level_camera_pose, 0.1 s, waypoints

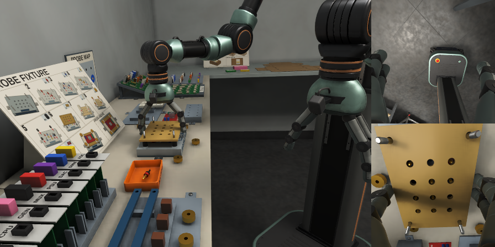R -88 293 755, 0 100 -2, -100 1 9, 114, tips 0 -67 145, 12 64 147, -12 64 147. L 250 234 423, 0 100 0, -61 0 79, 126, tips 0 75 145, 12 -74 147, -12 -74 147. Base. Camera 348, -2 35 94, 100 5 0
R478573439500600498400501509114t500500500i500500500m500500500 L562558356500600500439500579126t500500500i500500500m500500500 B500500500

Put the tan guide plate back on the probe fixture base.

R478571439501600498400501509123t500495500i500507500m500506500 L562559356500600500439500579126
